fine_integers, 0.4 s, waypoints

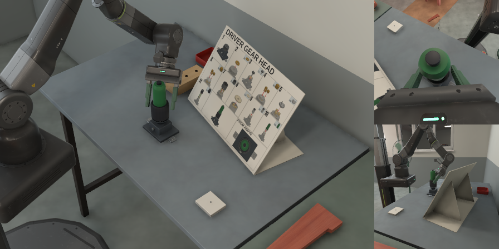R 445 -248 893, -58 -25 -78, -39 92 0, 72. Base. Camera -607 -1080 2022, 61 42 -67, 57 -82 0
44523,-24786,89260,4974,-24156,1728,7181,0,0,0

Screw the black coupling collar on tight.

44495,-24771,89267,14278,-20976,5089,7181,-15,-3,-6
